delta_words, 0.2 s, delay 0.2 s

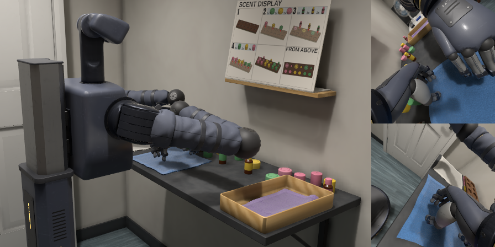R -91 496 1500, -1 100 1, -59 -1 80, 37, tips 15 21 124, 21 73 125, 4 73 125, -13 73 122, -28 75 109. L 17 496 1582, 1 100 0, -59 1 80, 36, tips 15 -21 124, 21 -73 125, 4 -73 125, -13 -73 122, -27 -75 110. Base. Camera 1342, 0 24 97, 100 -1 0

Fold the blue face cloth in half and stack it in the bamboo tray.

R left 13 up 1 away 17 tipaway 0 open 10t500494500i500504500m500505500r500505500l500506500 L left 12 up 1 away 16 tipaway 0 open 10t500506500i500495500m500495500r500495500l500494500 B500500500
